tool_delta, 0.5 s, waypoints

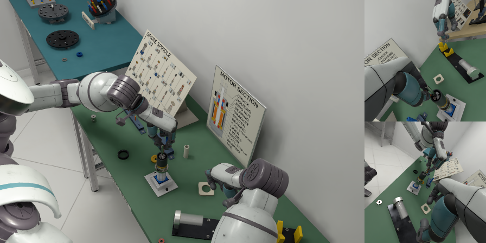R 178 924 612, 0 100 0, -50 -1 87, 27, tips 24 25 133, 25 91 135, 9 54 93. L -2 939 827, 9 100 -2, -99 9 4, 0, tips 21 -49 152, 25 -67 154, 9 -56 79. Base. Camera 1143, 5 70 71, 100 -7 0

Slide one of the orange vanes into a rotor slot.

R500500500500500500501t500500500i500500500m500500500 L505504507504499500500t501492497i501508497m500500500 B500500500
